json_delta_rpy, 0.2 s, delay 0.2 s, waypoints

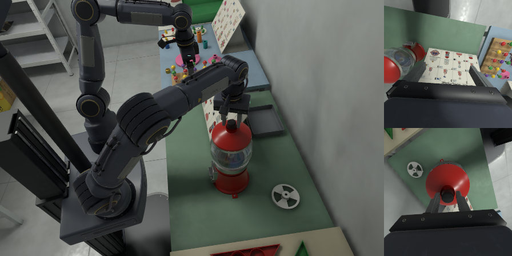R 529 -85 379, 0 0 -100, -85 53 0, 40. L 462 202 422, 0 0 -100, 9 100 0, 110. Base. Camera 299 -638 1050, 11 65 -75, 96 -27 -10

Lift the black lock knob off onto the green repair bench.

{"right": {"position": {"x": -0.2, "y": -0.4, "z": 1.7}, "rotation": {"roll": -0.1, "pitch": 0.0, "yaw": 29.8}, "grip": 0.17}, "left": {"position": {"x": 0.6, "y": -0.3, "z": -0.5}, "rotation": {"roll": -0.1, "pitch": 0.1, "yaw": 0.6}}, "base": {"forward": 0.1, "left": 0.2, "turn_left": 0.0}}
